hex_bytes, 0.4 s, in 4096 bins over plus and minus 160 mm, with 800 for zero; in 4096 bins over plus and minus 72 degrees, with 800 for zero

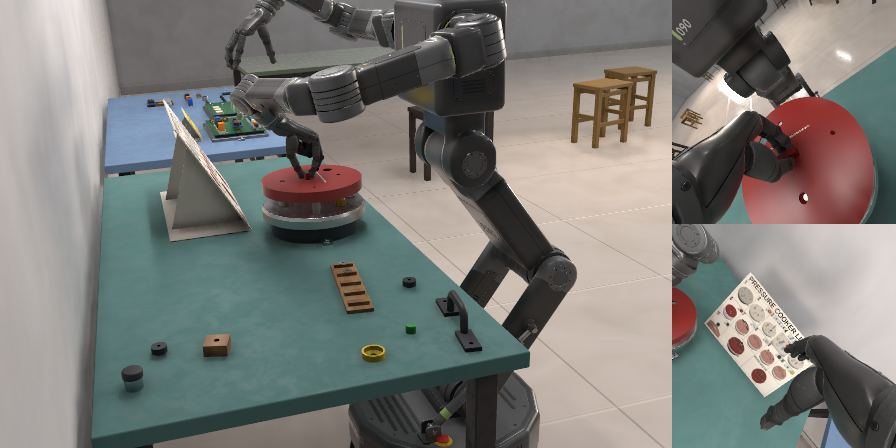R -231 251 1997, 0 100 0, -82 0 -58, 96, tips 15 -12 123, 21 106 124, 4 106 125, -13 107 122, -28 104 102. L -91 469 1667, 6 100 -1, -96 5 -28, 7, tips 15 -35 124, 24 -56 126, 6 -57 125, -10 -43 56, -22 -42 51. Base. Camera 609, -2 34 94, 100 5 0

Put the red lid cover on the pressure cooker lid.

8008008008008008000008008008008008008008008008008008008008008008007FE809847800800800FFF8008008007FD80F7F3800800800800800800800800800800800800
